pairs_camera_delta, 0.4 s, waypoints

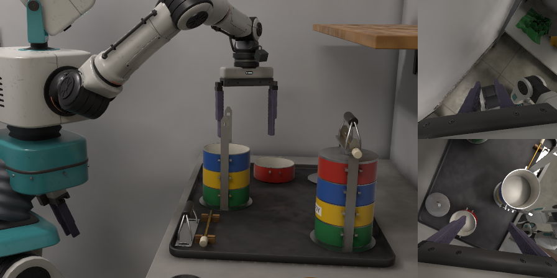R 96 -19 1330, 1 99 16, -98 4 -21, 124. L -439 296 1644, 36 90 27, 64 -2 -77, 40. Base. Camera 1265, 0 -97 -24

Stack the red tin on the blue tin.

R: position x=+83 y=+55 z=+80 rotation rx=+4.1 ry=+17.1 rz=+4.3 | L: position x=+0 y=+0 z=+0 rotation rx=-0.1 ry=+0.0 rz=+0.0 | base forward=+0 left=+0 turn_left=+0.0
